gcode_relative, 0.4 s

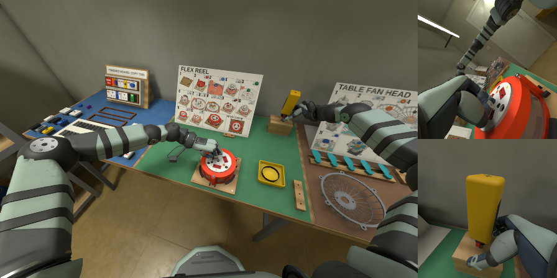R 662 -412 109, 36 57 -74, 85 -53 1, 67, tips 13 0 104, 18 81 105, 3 79 105, -10 79 102. L 447 -56 73, -12 -50 -86, 23 83 -51, 0, tips 18 -37 68, 14 -40 104, 5 -36 62, -9 -34 56. Base. Camera 133 -5 520, 69 -4 -72, -6 -100 0

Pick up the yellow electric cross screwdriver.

T1 G91 G1 X-1.7 Y1.1 Z0.7 A0.0 B0.0 C0.0 S65.5
T1 M100 (index) 0.2 -0.9 0.7
T2 M100 (index) -0.9 -1.5 -0.2
